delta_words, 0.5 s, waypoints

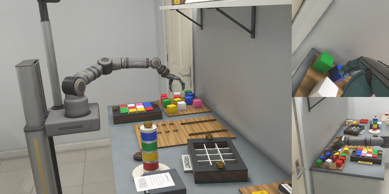R 164 504 1849, 12 99 -2, 97 -12 -19, 61, tips 12 3 104, 18 76 105, 4 76 105. Base. Camera 1493, -2 28 96, 100 7 0

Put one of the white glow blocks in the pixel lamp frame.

R right 3 down 26 ccw 1 close 20t501511500i500490500m500490500 B500500500
